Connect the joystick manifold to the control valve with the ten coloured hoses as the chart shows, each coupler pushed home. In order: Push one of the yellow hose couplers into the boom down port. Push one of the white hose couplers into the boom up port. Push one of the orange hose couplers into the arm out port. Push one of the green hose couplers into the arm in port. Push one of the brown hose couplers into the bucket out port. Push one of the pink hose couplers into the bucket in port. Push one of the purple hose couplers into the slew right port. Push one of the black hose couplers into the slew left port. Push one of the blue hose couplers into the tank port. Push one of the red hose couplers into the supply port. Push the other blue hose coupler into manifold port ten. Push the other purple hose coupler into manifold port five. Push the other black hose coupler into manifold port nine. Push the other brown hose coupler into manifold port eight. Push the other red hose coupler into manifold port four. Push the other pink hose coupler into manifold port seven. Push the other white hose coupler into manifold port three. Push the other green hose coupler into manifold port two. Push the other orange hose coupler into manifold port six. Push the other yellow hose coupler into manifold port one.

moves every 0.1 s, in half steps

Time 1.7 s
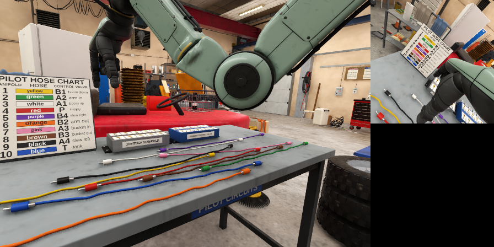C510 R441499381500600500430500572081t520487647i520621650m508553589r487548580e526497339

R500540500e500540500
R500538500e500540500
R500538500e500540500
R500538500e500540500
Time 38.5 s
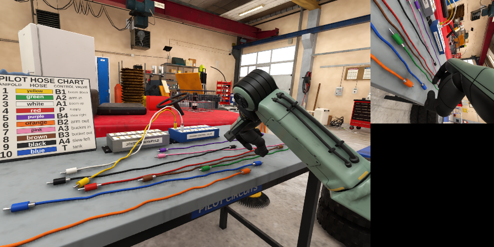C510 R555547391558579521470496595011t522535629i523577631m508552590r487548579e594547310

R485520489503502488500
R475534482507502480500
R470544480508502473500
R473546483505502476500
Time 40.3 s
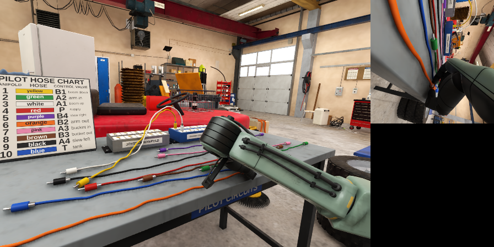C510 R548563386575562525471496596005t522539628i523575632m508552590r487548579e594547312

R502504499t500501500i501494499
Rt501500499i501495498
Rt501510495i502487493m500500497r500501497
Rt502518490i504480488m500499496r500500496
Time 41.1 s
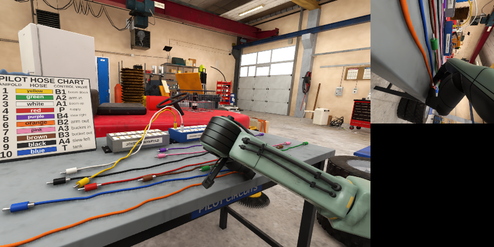C510 R548563386575562525471496596001t523542628i524571631m508552583r487549574e594547312

Rt502520489m500500496r500501497
Ri504478486m500500496r500501497
hold
Ri504477486m500501497r500501497
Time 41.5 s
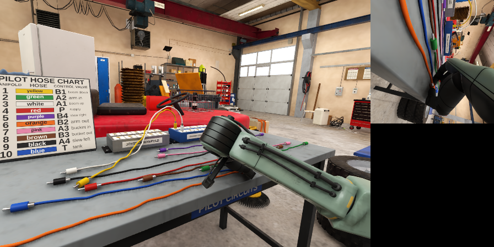C510 R548562386575562525471496596001t523542628i525571631m508552579r487549570e594547312

hold
hold
R502498499t502520489m500501499r500502499
R500488500
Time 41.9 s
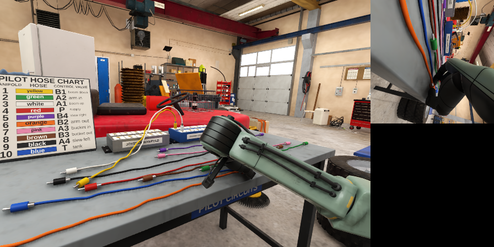C510 R548562386575562525471496596001t523542628i524571631m508553577r486551568e594547312

R496474510498502505500
R489460526498502512500t502518491i504480488m500501499r500500499
R478456551496504521500t501513494i502484491m500501498r500501498
R468458574495504530500t501509496i503488494
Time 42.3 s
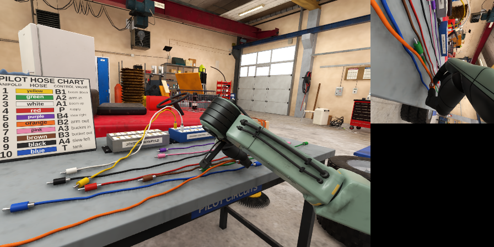C510 R545555392569569522473496596002t523542628i524571632m508554575r486552567e587548315

R459464593495506539500t501511495i503487493
R455468604494506544500t501513493i503485491m500500501r500499501
R455470610493506546500t501515493i502483490
R453472611494506548500t502517491i504481488
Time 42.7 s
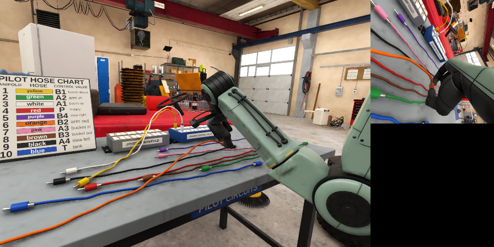C510 R535549414545588515480494598002t523542628i526570632m508555575r486552567e572546329

R454474608495506550500t502519490i502479487
R455476610497506549500t504521489i499478485
R455476610496506547500t504522488
R454476608495508550500
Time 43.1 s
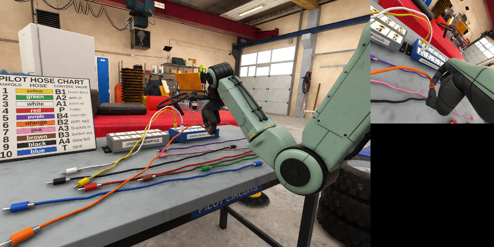C510 R523544438512599508488493599002t522542629i525570632m508555575r486552567e564540347

R454476608495508550500
R454478608495506550500
R455480610495506550500
R454480608495508550500
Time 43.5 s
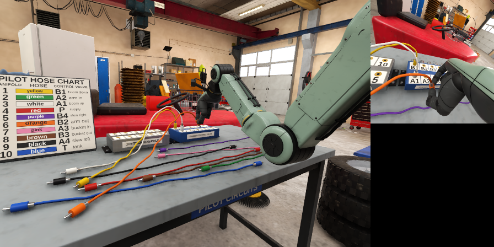C510 R512539463476597503495496600002t521542628i525570632m508555575r486552567e563531365

R454482606495508550500
R456486601496508547500
R460498584497508540500
R464512565498506531500
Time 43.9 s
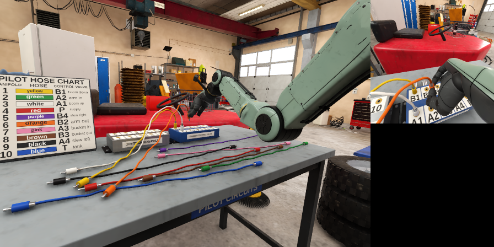C510 R501535485445584500501500600002t521542628i525570632m508555575r486552567e563522379

R471526538500504520500
R477534516502504510500
R484532503
R491522499
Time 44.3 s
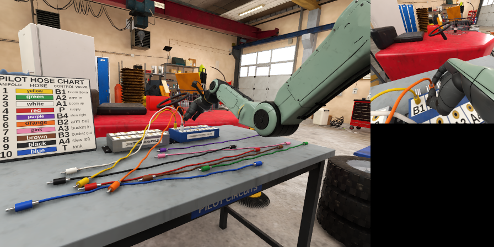C510 R496541490438578501503501600002t521542629i525570632m508555575r486552567e563520381

R495512498t505520489i504479486
Rt505516491i503483489m500500499r500501499
Rt504512494i502487492m500500498
R500500500t502511495i502489494m500500499
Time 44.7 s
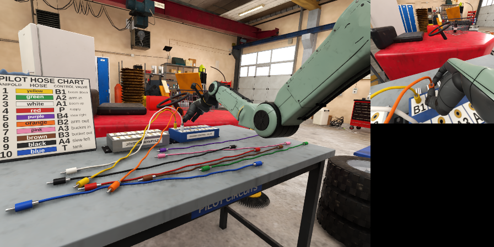C510 R495542490438578502503500600002t524541629i524570632m508555575r486553566e562520380

hold
Rm500500501r500499501
R500500500498500501500
hold
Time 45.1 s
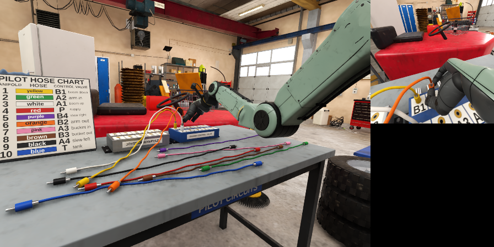C510 R495543490438578501503501600002t524541629i524570632m508555575r486552567e562520380

hold
hold
hold
hold
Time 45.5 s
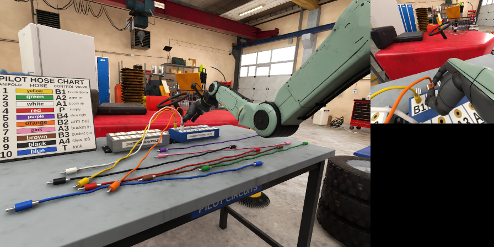C510 R495543490438578501503501600002t524541629i524570632m508555575r486552567e562520380

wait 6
R500506500
R502512499
R502516499
R500518500
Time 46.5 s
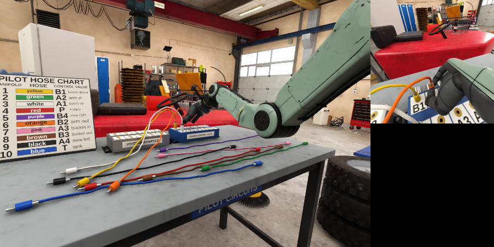C510 R495545490438578501503501600002t524541629i524570632m508555575r486552567e563521380

R500516500
R500510500
R500510500t500513493i502487493m500499501
Rt501516492i503485492
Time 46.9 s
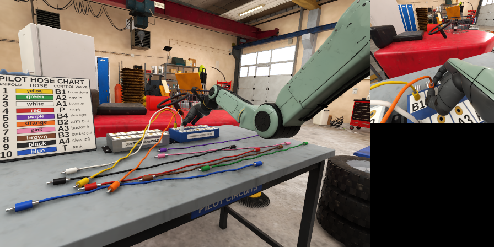C510 R495547490437578501503501600002t524541629i524570631m508554575r486552567e563521380

Rt501518490i504483490
Rt501520489i504482489
Rt501522487i504480487
Rt502523487i505479487
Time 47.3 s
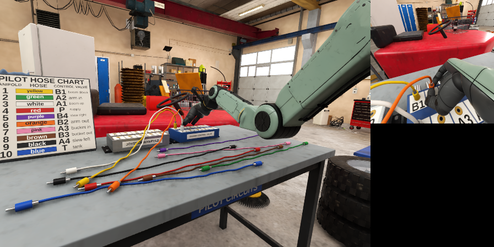C510 R495547490437578501503501600002t524541629i524570631m508554576r486552567e563521380

R498508501t502524486i505478486
R498512501
R497518499
R497522499
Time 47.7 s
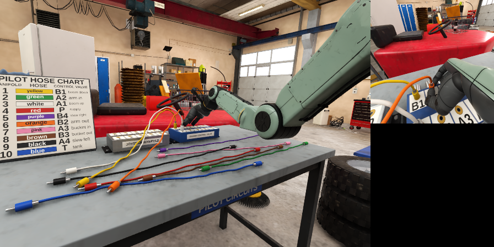C510 R495548490437578501503501600002t524541629i524570631m508554576r486552567e563521379

R497520499
R497522499
R497526499
R497528499
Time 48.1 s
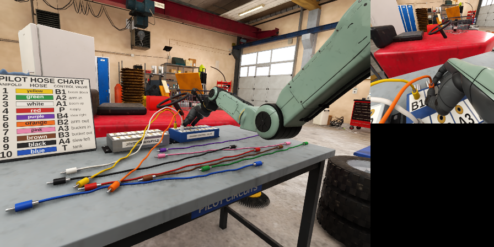C510 R495548490437578502503500600002t525541629i524570631m508554576r486552567e563521379

R497530499
R496532500
R496530500i505477485
hold
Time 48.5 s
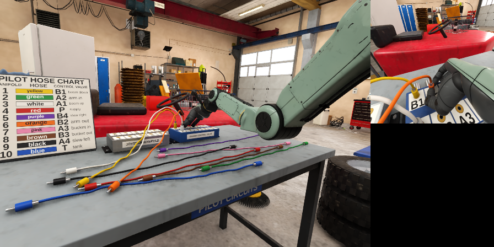C510 R495549490437578502503500600002t525541628i524570631m508554576r486552567e563521379

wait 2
R496516502
R498508501
R498500501
R498492501
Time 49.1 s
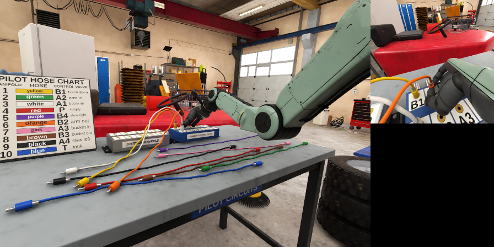C510 R495549490438578501503501600002t525541629i524570631m508554576r486552567e563521379

hold
R498492501
hold
hold
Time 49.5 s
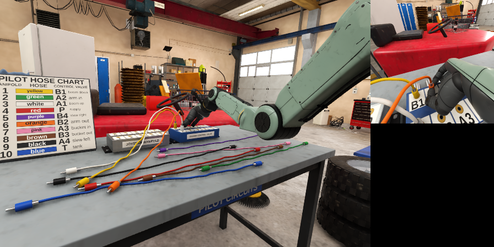C510 R495549490438578501503501600002t524541629i524570632m508554576r486552567e563521379

Rt501513494i502487493
Rt501500500i500499500
Rt500499500i500501500
hold
Rt501500499i500501499
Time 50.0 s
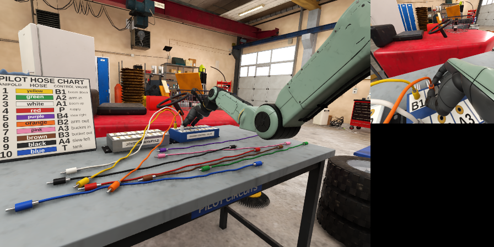C510 R495548490438578501503501600004t523539630i524571632m508554576r486552567e563521379

Rt501499499i500501499
Rt501495499i500505499m500500501r500500501
Rt499493500i499507499m500499506r500498506
Rt499495500m500500507r500497508
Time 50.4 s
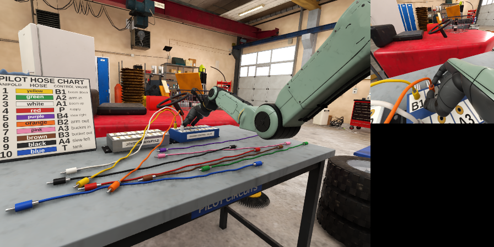C510 R495548490438578501503501600012t524533629i523577631m508553579r487550571e563521379

Rt499499500m500500507r500497508
Rt499502500m500500507r500499506
Ri500499500m500499506r500500504
Rr500500503
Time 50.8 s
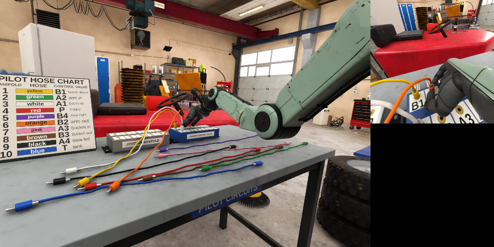C510 R495548490438578501503501600012t522534629i523578631m508552588r487548578e563521379

Rt500501500m500500502
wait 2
R506496500
R515490500
R530478498502500499500
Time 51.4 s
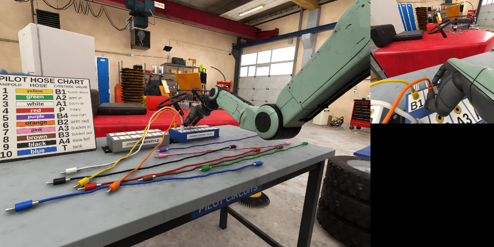C510 R497547490438578501503501600011t522535629i523577631m508553589r487548580e564521379

R545468498501498497500
R566468498501496491500
R584472497505494485500
R601484497507492480500
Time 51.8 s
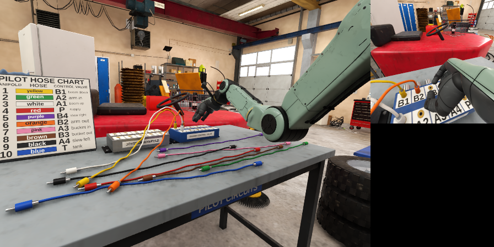C510 R511541489443582502501498600011t522535629i523577631m508553589r487548580e569523379

R609496495507490475500
R612502494507488471500
R615504495507488471500
R615504495507488471500
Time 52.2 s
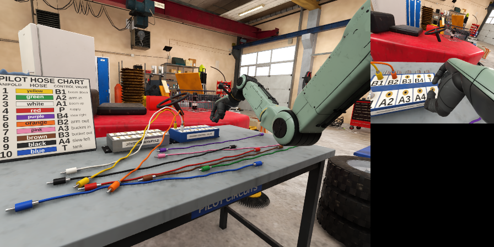C510 R536541488460592504492493599011t522535629i523577631m508553589r487548580e577525378

R615506495507488471500
R614506493507488471500
R614506493509488470500
R614506493509490470500
